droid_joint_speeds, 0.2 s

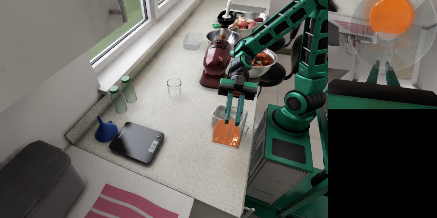R joints 45 13 61 135 -68 3 -53, 559 341 1137, -8 99 -14, -100 -8 0, 22. Camera 585 756 1603, 33 -60 -73, -91 -41 -7

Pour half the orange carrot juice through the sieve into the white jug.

[0.03, 0.14, -0.01, 0.09, -0.10, -0.10, -0.19, 1.00]
